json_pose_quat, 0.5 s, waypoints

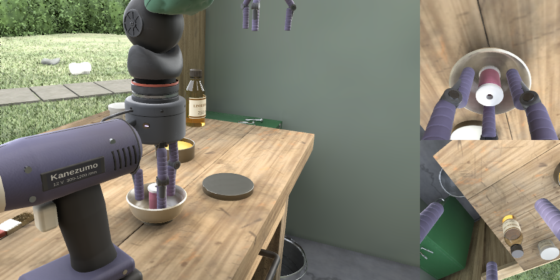R 640 -191 1059, 0 0 -100, 0 100 0, 102. L 663 234 838, 0 0 -100, 97 25 0, 42. Camera 396 662 1098, 37 -87 -33, -91 -40 3
{"right": {"position": [0.640, -0.191, 1.059], "rotation": [0.001, 0.000, -1.000, 0.000], "gripper": 0.102}, "left": {"position": [0.663, 0.234, 0.838], "rotation": [0.000, 0.614, 0.789, 0.002], "gripper": 0.042}}

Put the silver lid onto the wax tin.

{"right": {"position": [0.640, -0.190, 1.059]}, "left": {"position": [0.648, 0.206, 0.888], "rotation": [0.031, 0.610, 0.791, 0.043], "gripper": 0.080}}
